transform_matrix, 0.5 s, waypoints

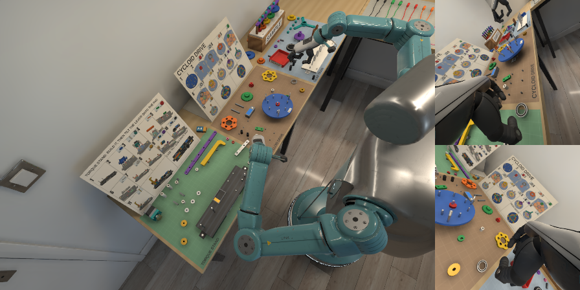R 516 -399 125, 1 1 -100, 95 31 1, 13, tips 17 27 107, 17 67 108, 6 43 74. L 470 68 38, 0 0 -100, -59 81 0, 26, tips 16 -19 107, 16 -75 107, 6 -44 74. Base. Camera 286 461 916, 36 -33 -87, -82 -55 -13
right matrix: -0.305 0.952 0.006 0.516 0.952 0.305 0.006 -0.399 0.004 0.008 -1.000 0.125; gripper: 0.013; thumb: 0.017 0.027 0.107; index: 0.017 0.067 0.108; middle: 0.006 0.043 0.074
left matrix: -0.806 -0.592 0.002 0.470 -0.592 0.806 -0.004 0.068 0.001 -0.004 -1.000 0.038; gripper: 0.026; thumb: 0.016 -0.019 0.107; index: 0.016 -0.075 0.107; middle: 0.006 -0.044 0.074
base: 0.000 0.000 0.000

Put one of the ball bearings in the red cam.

right matrix: -0.297 0.955 0.006 0.516 0.955 0.297 0.007 -0.399 0.004 0.008 -1.000 0.125; gripper: 0.014; thumb: 0.017 0.027 0.106
left matrix: -0.807 -0.591 -0.004 0.464 -0.591 0.807 0.004 0.059 0.001 0.005 -1.000 -0.005
